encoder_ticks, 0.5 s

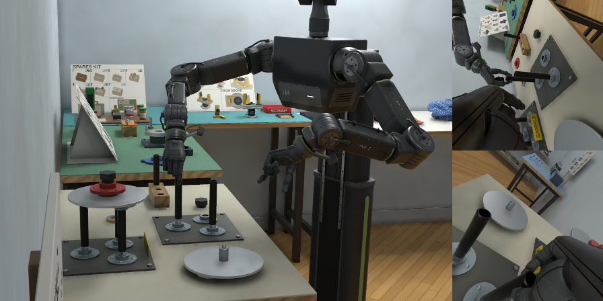R joints 74 29 -95 83 77 -39 2, 570 -27 155, 0 0 -100, 57 82 0, 8, tips 14 26 105, 14 54 106, 6 38 58, -8 34 52, -18 34 47. L joints 3 48 0 111 80 -67 -88, 481 285 201, 57 0 -82, 0 100 0, 61, tips 13 11 103, 13 -89 104, 5 -37 63, -8 -34 56, -18 -33 50. Torso joints 831. Base. Camera 1575 1510 649, -59 -78 -21, -80 60 2
2893,2374,963,2987,2920,1609,2066,8,14,26,105,14,54,106,6,38,58,-8,34,52,-18,34,47,2079,2599,2049,3316,2961,1291,1052,61,13,11,103,13,-89,104,5,-37,63,-8,-34,56,-18,-33,50,831,0,0,2048

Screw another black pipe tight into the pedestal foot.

2893,2374,963,2988,2920,1608,2066,13,7,23,104,21,57,105,6,38,58,-8,34,52,-17,34,47,2080,2599,2048,3316,2961,1291,1052,61,13,10,103,13,-89,104,5,-37,63,-9,-34,56,-18,-32,51,831,0,0,2048
